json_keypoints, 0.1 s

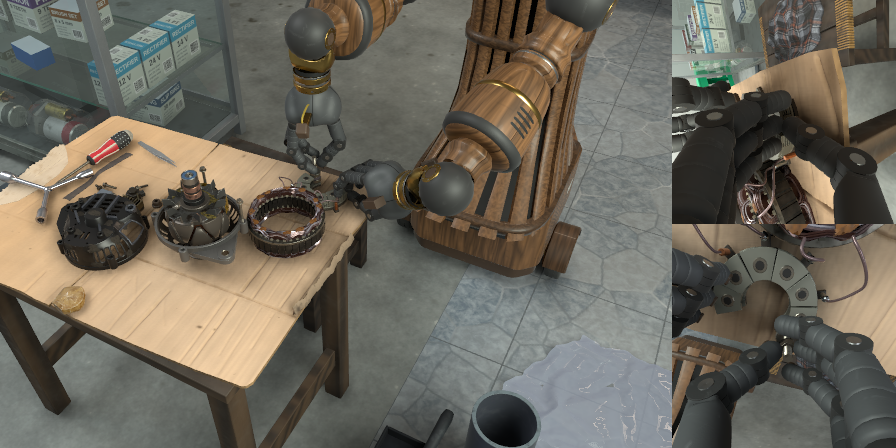R 492 -195 553, 0 0 -100, 40 -92 0, 8, tips 0 -11 144, 23 2 145, 0 15 146, -23 4 145. L 513 -111 526, -29 -79 -54, 20 50 -84, 0, tips 0 7 144, 23 -4 146, 0 -7 147, -23 -8 147. Camera 1271 288 1242, -64 -37 -68, -48 88 -2
{"right": {"points": [492.1, -194.6, 672.5, 486.7, -182.0, 552.5, 497.9, -207.8, 552.6], "thumb": [0.0, -10.6, 144.3], "index": [23.0, 2.2, 144.7], "middle": [0.0, 15.2, 146.5], "ring": [-23.0, 3.8, 144.8]}, "left": {"points": [548.7, -16.9, 591.0, 515.4, -106.2, 517.4, 511.3, -116.3, 534.2], "thumb": [0.0, 7.4, 144.1], "index": [23.0, -3.9, 146.2], "middle": [0.0, -7.2, 147.0], "ring": [-23.0, -7.6, 147.3]}}

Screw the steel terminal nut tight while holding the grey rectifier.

{"right": {"points": [492.5, -194.6, 672.1, 492.6, -184.9, 552.1, 492.3, -204.9, 552.1], "thumb": [0.0, -4.5, 141.4], "index": [23.0, 2.8, 144.6], "middle": [0.0, 9.6, 144.5], "ring": [-23.0, 4.4, 144.3]}, "left": {"points": [548.1, -17.2, 589.7, 514.5, -106.4, 516.0, 510.5, -116.5, 532.7], "thumb": [0.0, 5.4, 144.1], "index": [23.0, -3.7, 146.2], "middle": [0.0, -3.5, 146.3], "ring": [-23.0, -4.1, 145.9]}}
